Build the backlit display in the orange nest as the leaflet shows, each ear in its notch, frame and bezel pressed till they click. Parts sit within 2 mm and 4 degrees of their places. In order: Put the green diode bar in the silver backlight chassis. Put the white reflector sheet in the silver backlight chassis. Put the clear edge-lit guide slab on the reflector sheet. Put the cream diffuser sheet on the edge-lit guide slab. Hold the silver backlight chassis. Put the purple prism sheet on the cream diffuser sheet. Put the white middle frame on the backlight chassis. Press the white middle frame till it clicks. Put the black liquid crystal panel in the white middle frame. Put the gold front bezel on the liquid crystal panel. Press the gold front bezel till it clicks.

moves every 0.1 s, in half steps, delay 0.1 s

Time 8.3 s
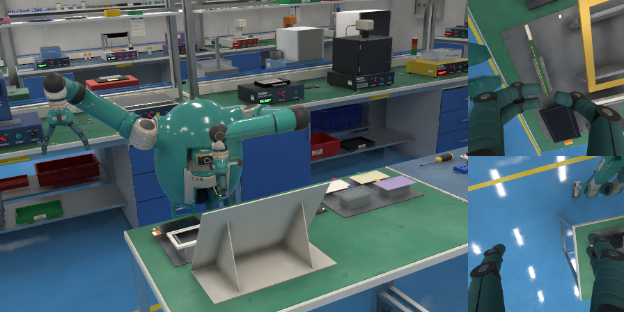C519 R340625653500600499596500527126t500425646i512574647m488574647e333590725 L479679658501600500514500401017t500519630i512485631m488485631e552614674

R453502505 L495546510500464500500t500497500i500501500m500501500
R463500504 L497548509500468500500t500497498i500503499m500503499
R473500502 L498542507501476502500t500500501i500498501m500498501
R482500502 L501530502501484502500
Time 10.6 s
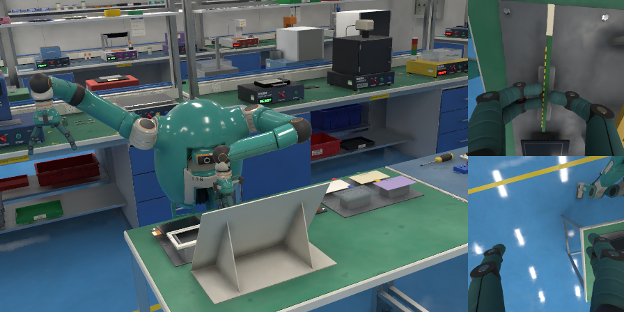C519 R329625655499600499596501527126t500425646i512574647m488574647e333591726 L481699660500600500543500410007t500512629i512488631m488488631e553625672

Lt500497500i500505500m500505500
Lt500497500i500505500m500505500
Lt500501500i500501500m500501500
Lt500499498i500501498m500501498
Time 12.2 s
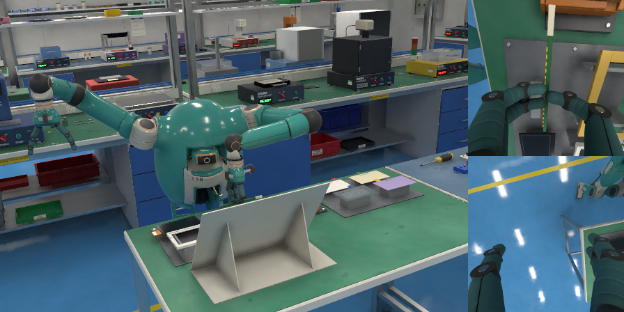C519 R329625655499600499596501527126t500425646i512574647m488574647e333591726 L498687660500600500543500410001t500510630i512492631m488492631e568618684

L604492502
L604494502
L606498501
L605500499
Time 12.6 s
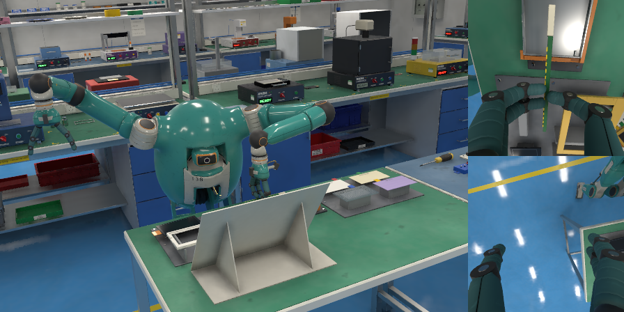C519 R329625655500600499596501527126t500425646i512574647m488574647e333591726 L521686661500600500543500410001t500510630i512492631m488492631e582616701

L603504500
L601508500
L593514501
L578522501
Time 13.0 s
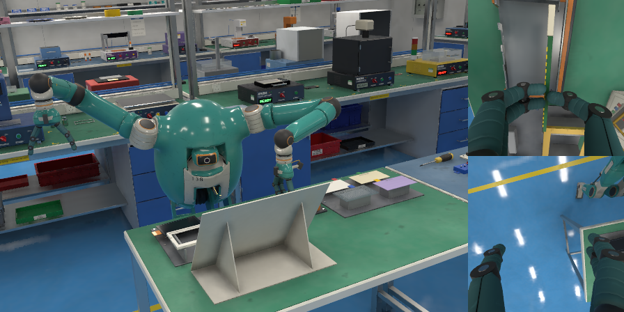C519 R329625655500600499596501527126t500425646i512574647m488574647e333591726 L542688661499600500543500410001t500510630i512492631m488492631e590616717

L551528502e509502527
L523526501e503502508
L504514501e499502498
L500506500
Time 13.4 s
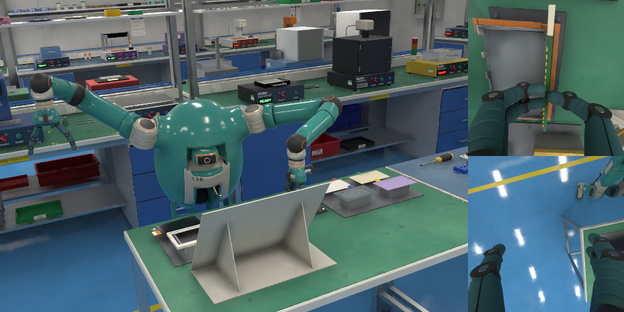C519 R329625655499600499596501527126t500425646i512574647m488574647e333591726 L549692661500600500543500410001t500510630i512492631m488492631e591617720

hold
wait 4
L506502504
L511506507500502500500
L509510508
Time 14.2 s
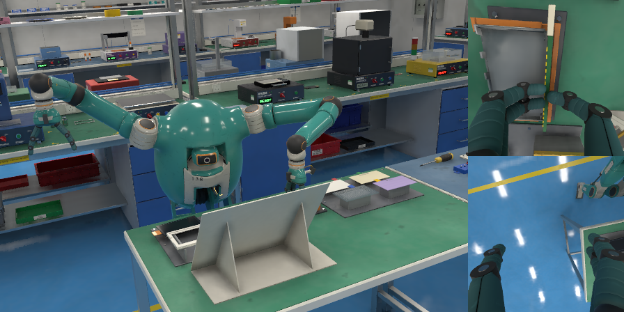C519 R329625655499600499596501527126t500425646i512574647m488574647e333591726 L549693661500600500543500410001t500510630i512492631m488492631e591617720

L503510503
L500510500
L500510500
hold
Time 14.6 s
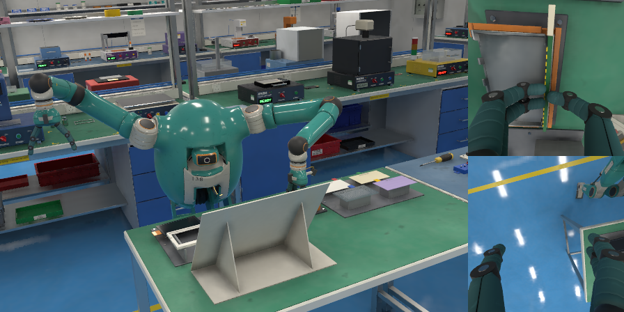C519 R329625655499600499596501527126t500425646i512574647m488574647e333591726 L550695662500600500542500409001t500510630i512492631m488492631e591618721

L500504500
hold
Lt500498499
Lt500499500i500501500m500501500
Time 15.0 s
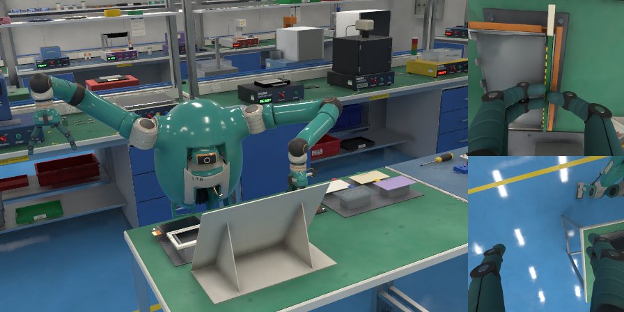C519 R329625655499600499596501527126t500425646i512574647m488574647e333591726 L550696662500600500542500409001t500510630i512492631m488492631e592618721

Lt500501500i500499500m500499500
Lt500502500i500497500m500497500
Lt500504500i500496500m500496500
Lt500504500i500494500m500494500
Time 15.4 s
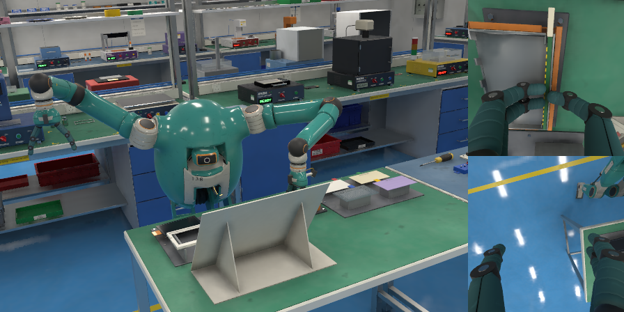C519 R329625655499600499596501527126t500425646i512574647m488574647e333591726 L550696662500600500542500409002t500511630i512491631m488491631e591618721

Li500496500m500496500
hold
hold
hold
hold
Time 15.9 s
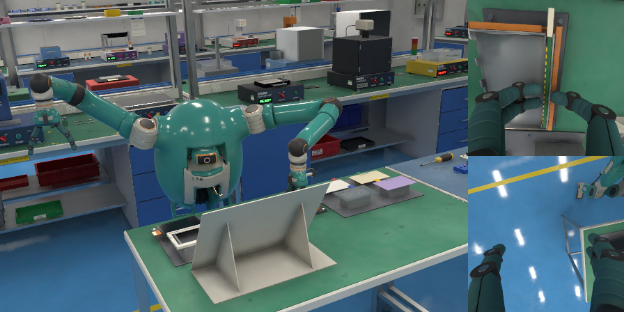C519 R329625655499600499596501527126t500425646i512574647m488574647e333591726 L550696662500600500542500409011t500515630i512486631m488486631e592618721

L500492500
L500484500
L500474500
L500468500
L500470500
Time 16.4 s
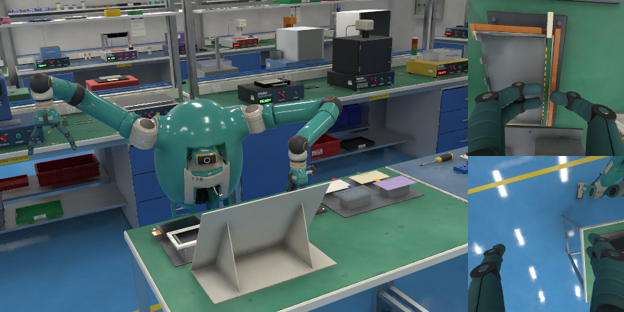C519 R329625655499600499596501527126t500425646i512574647m488574647e333591726 L550693662500600500542500409011t500515630i512486631m488486631e592617722

L498478501
hold
L500496500
hold
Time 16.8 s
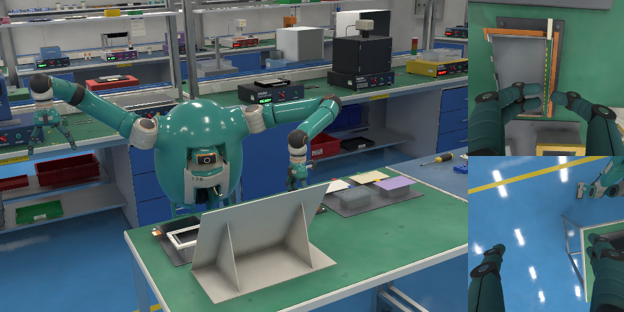C519 R329625655499600499596501527126t500425646i512574647m488574647e333591726 L550688662500600500542500409011t500515630i512486631m488486631e591615723

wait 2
Lt500503502i500498502m500498502
Lt500515512i500485511m500485511
Lt500535518i500463518m500463518
Lt500550514i500450514m500450514
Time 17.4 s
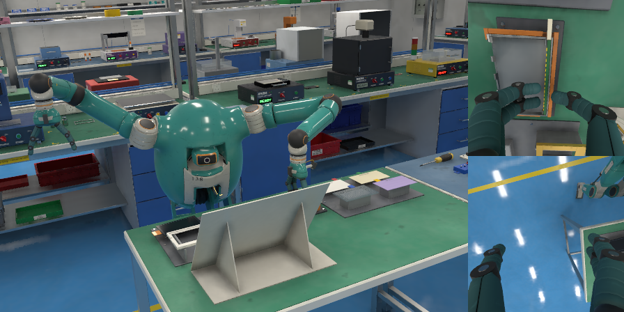C519 R329625655499600499596501527126t500425646i512574647m488574647e333591726 L550688662500600500542500409018t500518633i512483634m488483634e591615723

Lt500544505i500455505m500455505
Lt500529498
Lt500514497i500487497m500487497
hold
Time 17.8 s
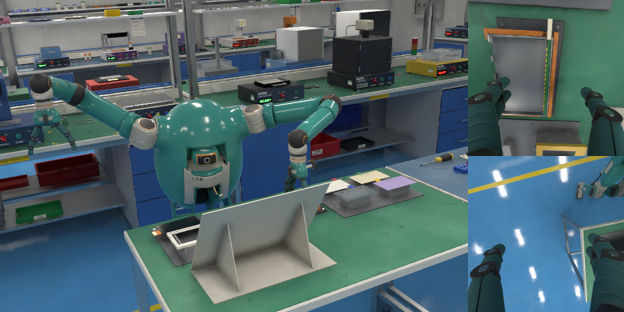C519 R329625655499600499596501527126t500425646i512574647m488574647e333591726 L550688662500600500542500409125t500571646i512430648m488430648e591615723

hold
hold
Li500499500m500499500
L503496503t500490500i500509500m500509500
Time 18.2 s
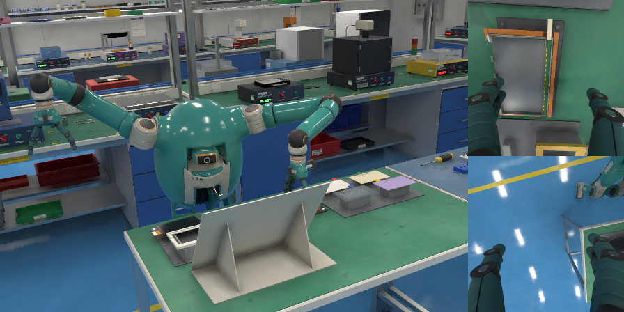C519 R329625655499600499596501527126t500425646i512574647m488574647e333591726 L550688662500600500542500409126t500575645i512427646m488427646e591615723

L507486508t500487500i500513500m500513500
L521482525t500488500
L538486546t500491500i500511500m500511500
L555494564t500494500i500512500m500512500
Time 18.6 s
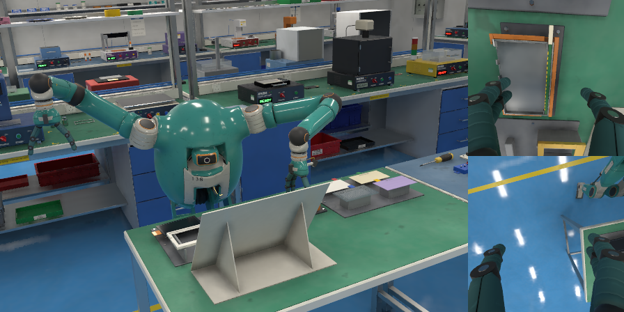C519 R329625655499600499596501527126t500425646i512574647m488574647e333591726 L552686665500600500542500409108t500563646i512438647m488438647e592614726

L562498574t500494500i500512500m500512500
L566500577t500494500i500511500m500512500
L566500577t500493500i500505500m500505500
L566500577t500493500i500505500m500504500
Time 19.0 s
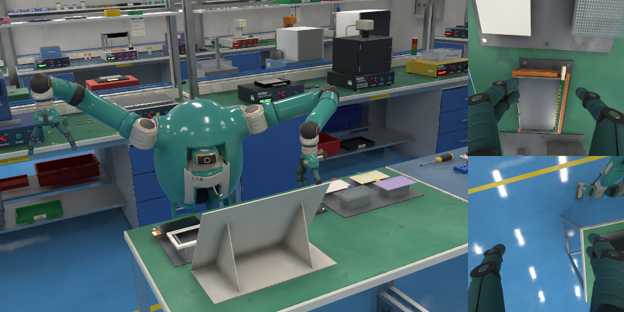C519 R329625655499600499596501527126t500425646i512574647m488574647e333591726 L565685680500600500542500409088t500556646i512451647m488451647e593610747

L566498577502500499500t500492500m500502500e478484592
L566498577t500501500i500503500m500504500e473488589
L565500575503500501500t500500499i500501500m500501500e470488582
L563502576t500497500e467488572
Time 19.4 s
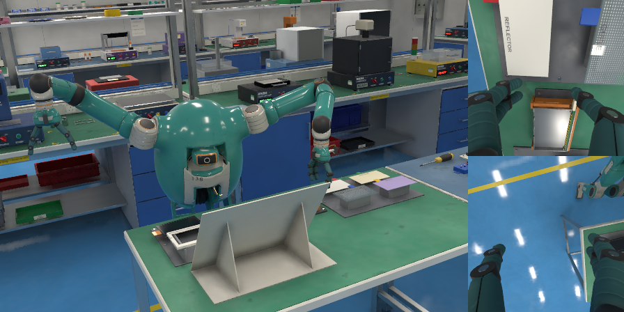C519 R329625655499600499596501527126t500425646i512574647m488574647e333591726 L579685696500600500542500409076t500549646i512455647m488455647e588606768

L559502569t500496500i500503500m500502500e469492561
L548506556i500500499m500499500e475492544
L532510538t500498500i500502500m500502500e483494527
L518510522i500499500m500499500
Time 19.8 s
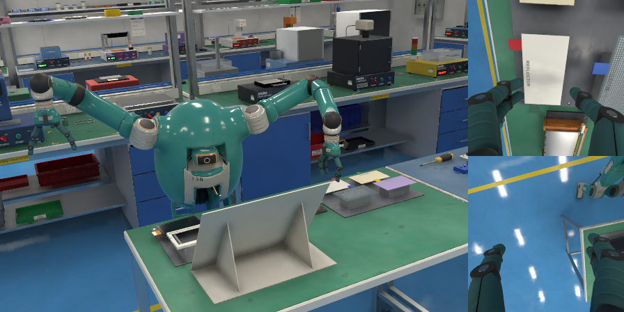C519 R329625655499600499596501527126t500425646i512574647m488574647e333591726 L591685711499600501542501409073t500547646i512457647m488456647e582604781

hold
hold
Li500499500
hold
